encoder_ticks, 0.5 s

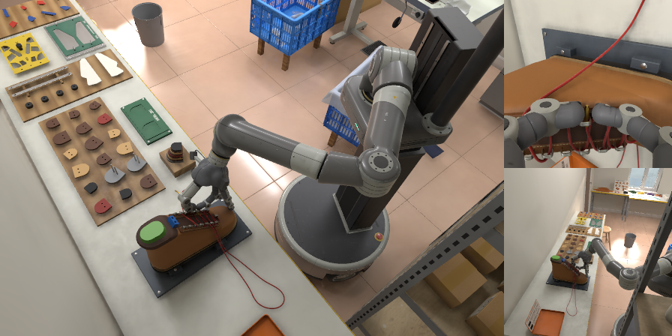R joints -66 94 -87 104 -21 -96 -38, 712 229 134, 46 36 -81, -76 -32 -57, 7, tips 0 -16 157, 30 124 157, 0 14 160, -30 125 156. Torso joints 866. Base. Camera 701 771 1128, -16 -55 -82, -98 21 5
1292,3117,1057,3232,1807,954,1616,7,0,-16,157,30,124,157,0,14,160,-30,125,156,866,0,0,2048

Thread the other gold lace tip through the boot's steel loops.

1291,3118,1058,3231,1808,956,1615,0,0,-9,158,30,125,157,0,6,160,-30,124,157,866,0,0,2048
